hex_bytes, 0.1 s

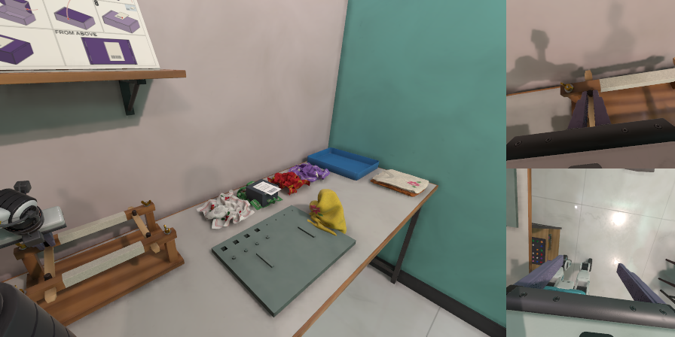R 356 201 27, 0 100 0, 66 0 -75, 128. L -602 477 533, -39 80 47, 77 0 64, 13. Base. Head 49 24. Camera 617, 0 41 91, 100 0 0

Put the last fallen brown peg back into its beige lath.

800800800800800800000800800800800800800CCD800800800800800
